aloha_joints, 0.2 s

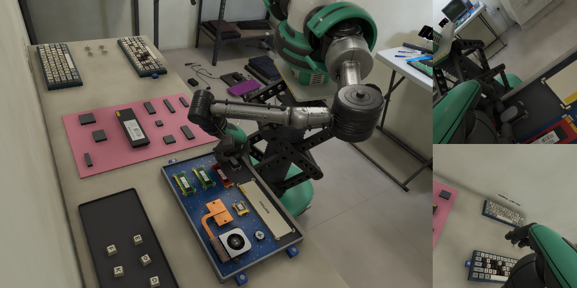R joints 108 41 -69 113 -109 99 -113, 490 -86 290, 0 0 -100, 100 0 0, 96, tips 15 -12 123, 21 106 124, 4 106 125, -13 107 122, -28 104 102. L joints 82 76 -86 100 108 -107 -135, 352 376 21, -1 3 -100, 94 33 0, 9, tips 17 -31 106, 18 -64 108, 7 -45 63, -10 -43 56, -22 -42 51. Torso joints 216. Base. Camera 568 937 620, -21 -71 -67, -98 16 14
[1.429, 1.319, -1.494, 1.737, 1.888, -1.859, -2.348, 0.09, 0.017, -0.031, 0.106, 0.018, -0.064, 0.108, 0.007, -0.045, 0.063, -0.010, -0.043, 0.056, -0.022, -0.042, 0.051, 1.885, 0.710, -1.211, 1.978, -1.901, 1.735, -1.966, 1.00, 0.015, -0.012, 0.123, 0.021, 0.106, 0.124, 0.004, 0.106, 0.125, -0.013, 0.107, 0.122, -0.028, 0.104, 0.102, 0.216, 0.000, 0.000, 0.000]

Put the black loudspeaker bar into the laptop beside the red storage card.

[1.429, 1.320, -1.494, 1.736, 1.888, -1.859, -2.349, 0.12, 0.017, -0.029, 0.106, 0.018, -0.066, 0.108, 0.007, -0.045, 0.062, -0.010, -0.043, 0.056, -0.021, -0.041, 0.052, 1.885, 0.709, -1.211, 1.978, -1.901, 1.735, -1.966, 1.00, 0.015, -0.012, 0.123, 0.021, 0.106, 0.124, 0.004, 0.106, 0.125, -0.013, 0.107, 0.122, -0.028, 0.104, 0.102, 0.216, 0.000, 0.000, 0.000]
